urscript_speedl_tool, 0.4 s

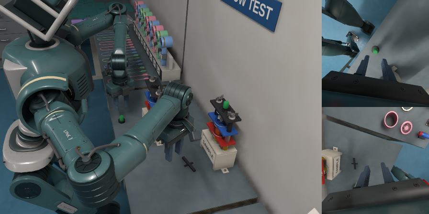R 55 594 593, 0 100 0, -70 0 -71, 32. L -152 699 982, -1 100 0, 77 0 64, 36. Base. Camera 790, 2 58 81, 100 -3 0

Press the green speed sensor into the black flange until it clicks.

speedl(in_tool([0.000, 0.000, 0.000, 0.00, 0.00, 0.00]), a=5) # right
rq_move(180) # right
speedl(in_tool([0.012, -0.003, 0.062, 0.00, -0.01, -0.22]), a=5) # left
rq_move(171) # left
set_base([0.000, 0.000, 0.000])
